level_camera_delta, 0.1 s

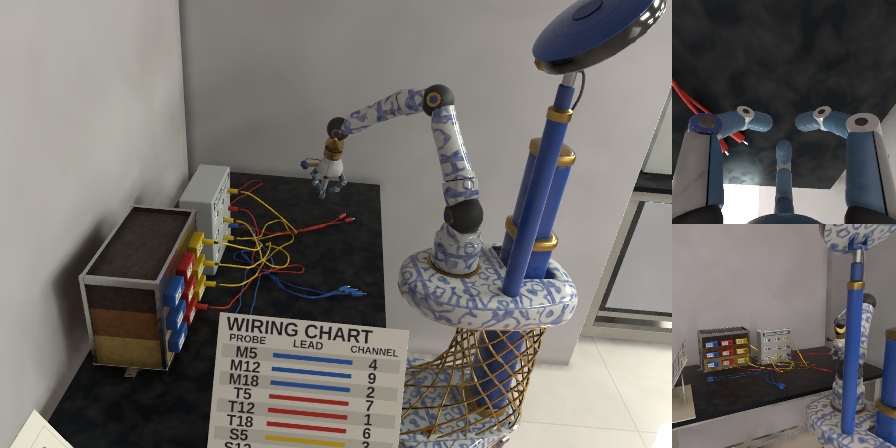R 28 925 1792, -12 98 14, 21 -11 97, 30, tips 0 -23 133, 20 11 133, -20 12 133. Base. Camera 990, 4 50 86, 100 -7 0

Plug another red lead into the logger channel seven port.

R534500485495472494501t500500500i500500500m500500500 B500500500
